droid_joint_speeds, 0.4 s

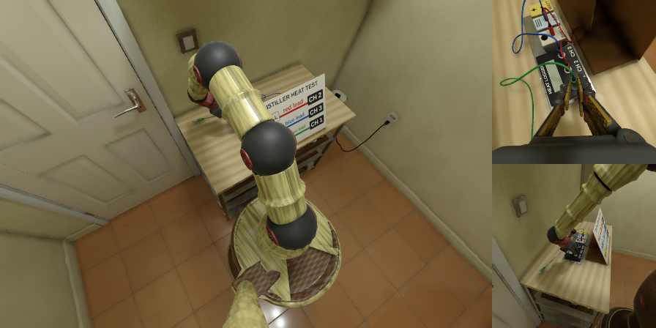R joints 7 39 30 75 -43 57 -41, 606 -225 98, -24 -55 -80, -91 41 -1, 12. Torso joints 286. Base. Camera 29 153 957, 36 -27 -90, -60 -80 0

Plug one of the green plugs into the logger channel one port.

[0.14, -0.07, -0.01, 0.08, 0.30, -0.30, -0.32, 1.00, 0.000, 0.000, 0.000, 0.000]
